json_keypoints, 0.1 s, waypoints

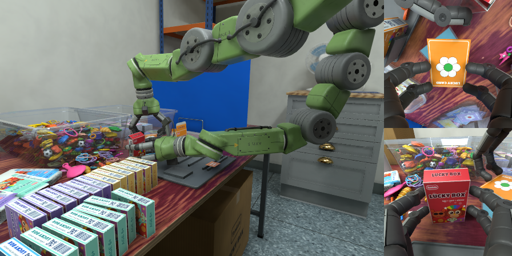R 622 102 49, 98 10 -19, 10 -100 -1, 66, tips 18 -41 146, 18 41 147, -18 41 147, -18 -41 147. L 673 -11 61, 1 -16 -99, 79 61 -10, 49, tips 18 32 132, 18 -32 132, -18 -32 132, -18 32 132. Base. Camera 98 622 269, 52 -83 -20, -85 -53 1
{"right": {"points": [504.7, 90.8, 72.6, 617.6, 145.1, 49.6, 626.1, 59.9, 49.2], "thumb": [18.2, -40.6, 146.4], "index": [18.4, 41.0, 146.8], "middle": [-18.4, 41.1, 146.7], "ring": [-18.4, -40.7, 146.7]}, "left": {"points": [672.3, 8.0, 179.9, 700.1, 9.4, 58.2, 645.9, -32.3, 64.8], "thumb": [18.5, 32.3, 132.2], "index": [18.4, -32.4, 132.2], "middle": [-18.4, -32.1, 132.3], "ring": [-18.4, 32.0, 131.9]}, "base": [0.0, 0.0, 0.000]}

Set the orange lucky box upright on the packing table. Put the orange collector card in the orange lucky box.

{"right": {"points": [505.4, 89.5, 73.4, 617.8, 145.0, 50.5, 627.0, 59.6, 50.0], "thumb": [18.2, -39.9, 146.4], "index": [18.4, 41.4, 146.8], "middle": [-18.4, 41.5, 146.8], "ring": [-18.4, -41.1, 146.7]}, "left": {"points": [671.2, 15.1, 212.2, 693.4, 4.6, 91.8, 650.0, -26.3, 98.4], "thumb": [18.5, 29.3, 131.5], "index": [18.4, -26.9, 130.9], "middle": [-18.4, -27.0, 131.0], "ring": [-18.4, 26.8, 130.6]}, "base": [-0.2, 0.1, 0.000]}
